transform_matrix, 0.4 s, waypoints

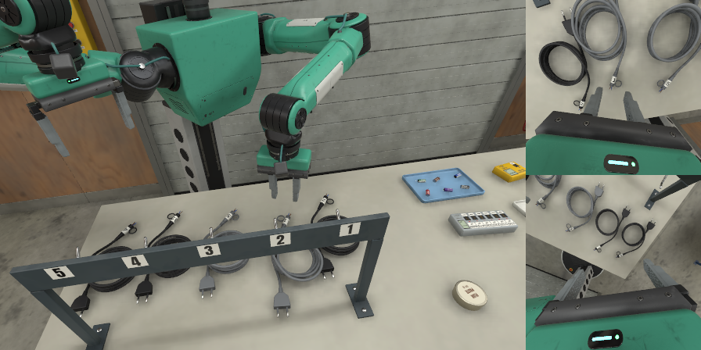R 322 -455 326, 0 0 -100, 0 -100 0, 110. L 538 -184 112, 0 0 -100, -89 -46 0, 40. Camera 867 -560 568, -57 54 -62, 72 69 -7
right matrix: 1.000 0.000 -0.002 0.322 0.000 -1.000 0.002 -0.455 -0.002 -0.002 -1.000 0.326; gripper: 0.110
left matrix: 0.458 -0.889 0.001 0.538 -0.889 -0.458 0.001 -0.184 0.000 -0.001 -1.000 0.112; gripper: 0.040

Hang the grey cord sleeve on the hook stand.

right matrix: 1.000 0.001 -0.001 0.322 0.001 -1.000 0.002 -0.455 -0.001 -0.002 -1.000 0.326
left matrix: 0.334 -0.943 0.005 0.539 -0.943 -0.334 -0.002 -0.189 0.003 -0.004 -1.000 0.068
